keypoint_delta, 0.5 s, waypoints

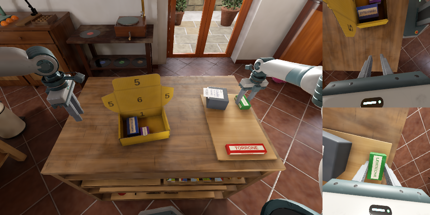R 502 658 619, 0 100 0, 100 0 8, 55. L -354 496 388, 0 100 0, 19 -1 -98, 30. Base. Head -9 49. Camera 688, 0 75 66, 100 0 0

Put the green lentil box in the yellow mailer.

R493427496505499501496499500 L500500500 B500500500 E500500
